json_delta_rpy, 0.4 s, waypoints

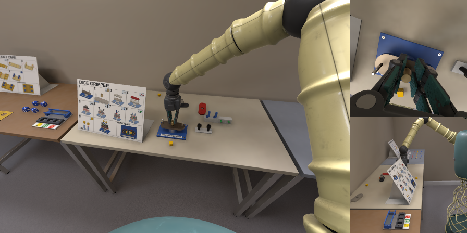R 724 72 84, -1 0 -100, -7 -100 0, 19. Base. Camera 134 7 609, 76 7 -65, 9 -100 0

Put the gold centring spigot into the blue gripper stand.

{"arm": {"position": {"x": 0.0, "y": 0.0, "z": -8.0}, "rotation": {"roll": 0.7, "pitch": 0.1, "yaw": 0.1}, "grip": 0.09}}
